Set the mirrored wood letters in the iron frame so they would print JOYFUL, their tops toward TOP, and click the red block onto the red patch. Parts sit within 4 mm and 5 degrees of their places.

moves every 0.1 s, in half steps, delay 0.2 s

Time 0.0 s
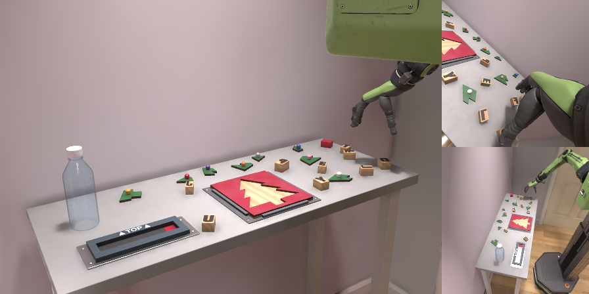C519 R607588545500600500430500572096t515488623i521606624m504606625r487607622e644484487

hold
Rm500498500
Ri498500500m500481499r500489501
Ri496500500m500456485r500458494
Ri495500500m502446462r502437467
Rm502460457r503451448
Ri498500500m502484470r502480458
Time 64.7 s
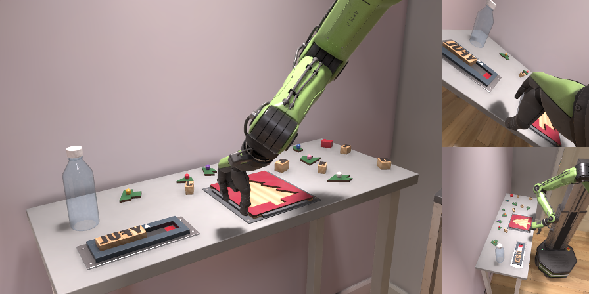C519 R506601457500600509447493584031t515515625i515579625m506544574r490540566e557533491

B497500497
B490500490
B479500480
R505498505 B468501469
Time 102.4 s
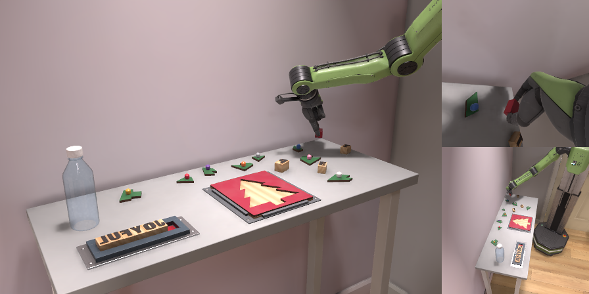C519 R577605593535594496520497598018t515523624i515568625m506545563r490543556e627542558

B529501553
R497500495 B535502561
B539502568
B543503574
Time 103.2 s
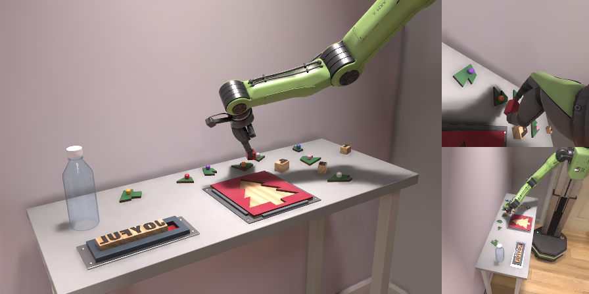C519 R510605535534593509482497598018t515524624i515568625m506545563r490543556e569542521

B543503572
B540503569
B536503563
B531502552
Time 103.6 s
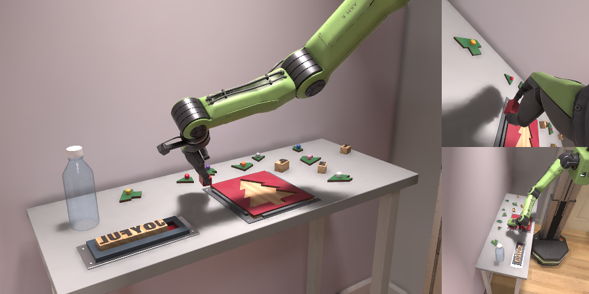C519 R482605492532593517461497592018t515523624i515568625m506545563r490543556e543542491

B524501540
R503498505 B518501529
B511501519
R503500505
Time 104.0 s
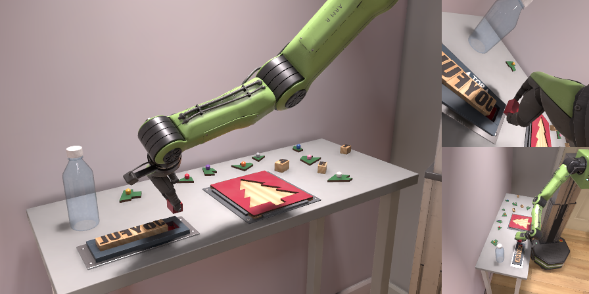C519 R471605463529593521450496586018t515523624i515568625m506545563r490543556e531542471

hold
R501500502
hold
hold
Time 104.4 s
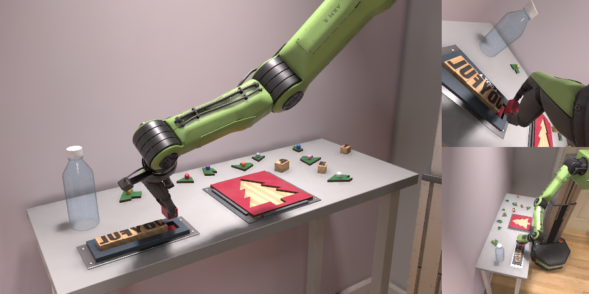C519 R470605462529593521448496586018t515523624i515568625m506545563r490543556e530542469

B500500500
R501504502
R502510507501502498500
R504516509
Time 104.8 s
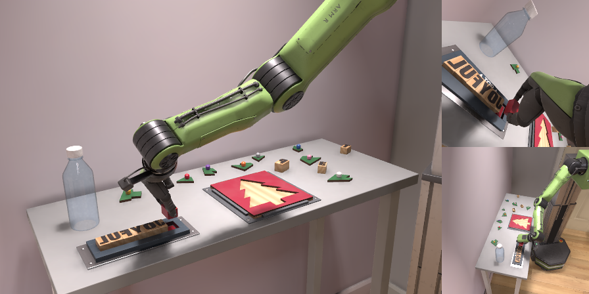C519 R470605461529593521448496586018t515523624i515568625m506545563r490543556e530542469

R503520505
R501518502498500499500
R499514502
hold
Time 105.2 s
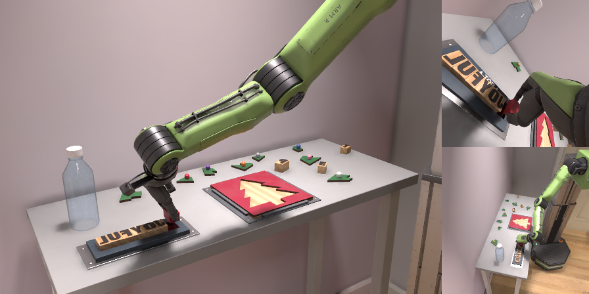C519 R471608463530593521449497586018t515523624i515568625m506545563r490543556e530542468

R502504501
hold
hold
hold
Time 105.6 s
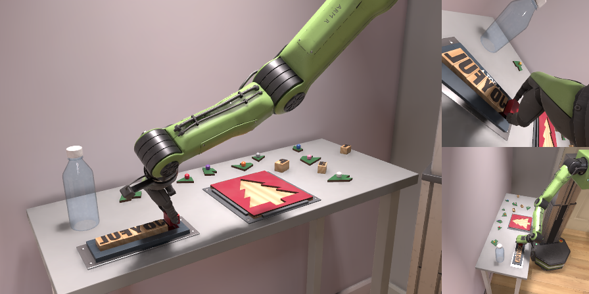C519 R471610463530593520449498586018t515523624i515568625m506545563r490543556e530542468

R497498497
R495500497498500499500
R495504497
R497506497498502499500
R497506497t502513497
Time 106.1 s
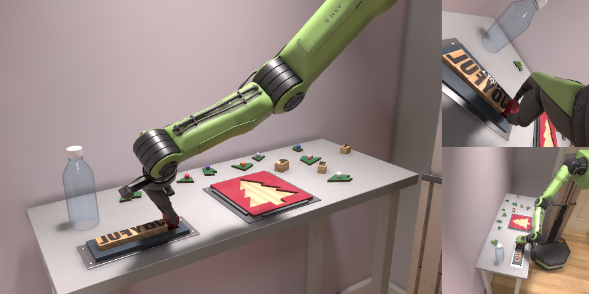C519 R470610463530593519449499586018t515523624i515568625m506545563r490543556e530542467

R497504497
R499504498498500499500
R499504498
R501504498
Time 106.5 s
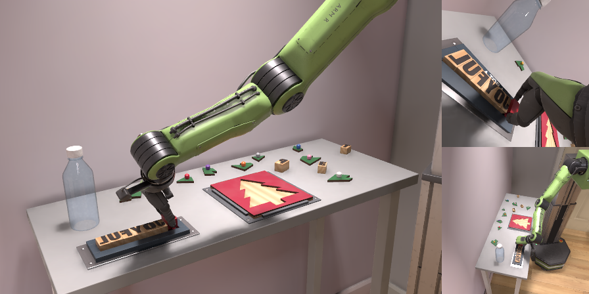C519 R469611462531593518450500587018t515524624i515568625m506545563r490543556e529542465

R501504496
R502502494
R503502495
R502504499
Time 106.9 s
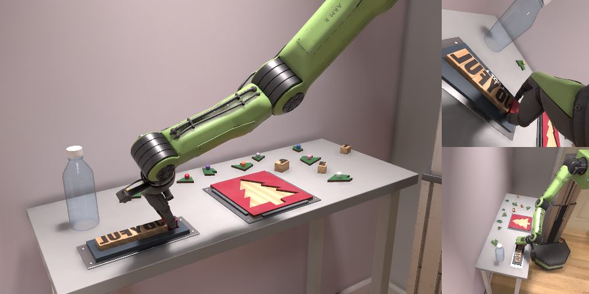C519 R469612462531594517450500587018t515524624i515568625m506545563r490543556e529542465

R504506501
R504506501
R504504501
hold
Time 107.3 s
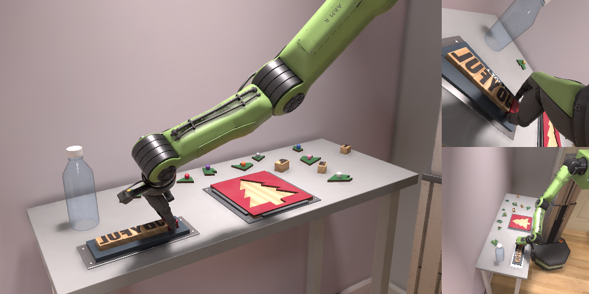C519 R470613462531594517450500587018t516524624i515569625m506545563r490543556e530543465

R502502501
hold
hold
Rt501508498i501491498
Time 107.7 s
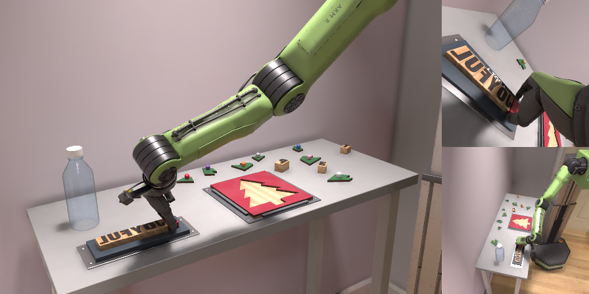C519 R470613462531594517450500587018t516524624i515569625m506545563r490543556e530543465

R500500500t500503500i500497500
Rt500499500i500501500
Rt500498500i500502500
Rt500497500i500503500
Rt500496500i500503500
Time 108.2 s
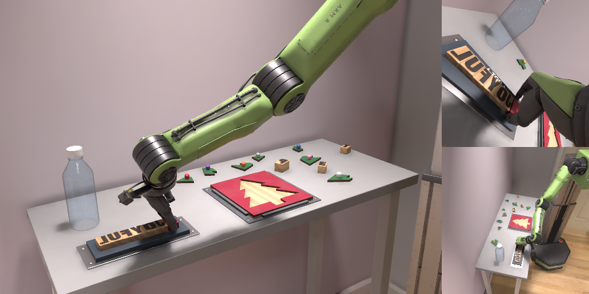C519 R470613462531594517450500587020t515523624i515571626m506545563r490543556e530543465

Ri500503500
Ri500503500
Ri501502500
hold
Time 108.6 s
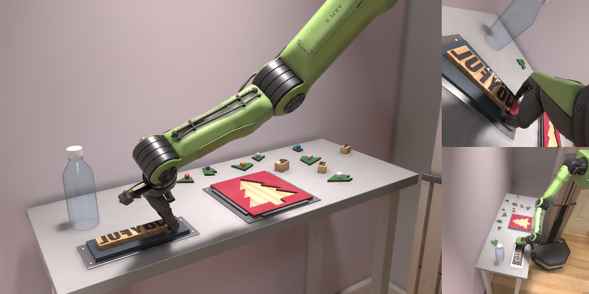C519 R470613462531594517450500587026t515519624i515575626m506545563r490543556e530543465

hold
R500498500
R500496500
R501490498m500499503r500499502
R501484498502500501500m500499506r500499505
R500480500502500501500r500499505
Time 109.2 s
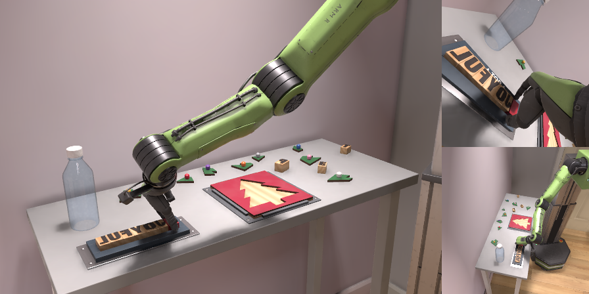C519 R470613462531593518450500587026t515519624i516575626m506545563r490543556e530543465

R500482500502500501500m500500506r500499505
Rm500500505r500499505
R500496500m500499505r500499504
Rr500499503
